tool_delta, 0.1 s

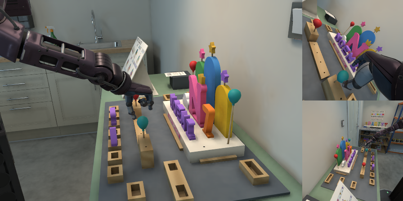R -44 302 709, 14 98 11, 77 -17 61, 32, tips 13 9 105, 12 70 106, 5 37 62, -8 34 56, -18 33 50. Base. Camera 463, -2 36 93, 100 6 0

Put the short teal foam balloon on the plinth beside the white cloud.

R501499505500500500495t500504500i500496500m500500500r500500500l500500499
